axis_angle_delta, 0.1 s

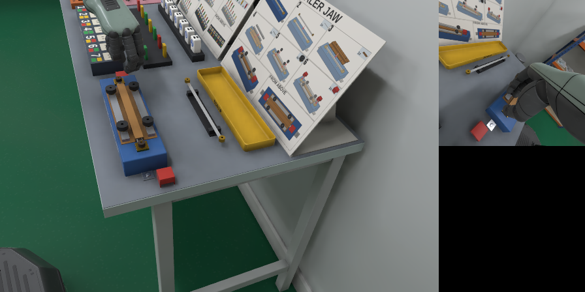R 610 80 904, 0 0 -100, 15 -99 0, 30, tips 20 32 148, 30 81 150, 8 81 150, -13 49 80. Base. Camera 375 -690 1361, 42 60 -68, 86 -51 7

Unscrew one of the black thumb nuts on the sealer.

position: 0.0 -1.6 0.1; rotation: 0.00 0.00 -1.00 14.5; gripper: 3.0; thumb: 0.0 0.0 0.0; index: 0.0 0.0 0.0; middle: 0.0 0.0 0.0; ring: 0.1 0.0 0.0
base: 0.0 0.0 0.0
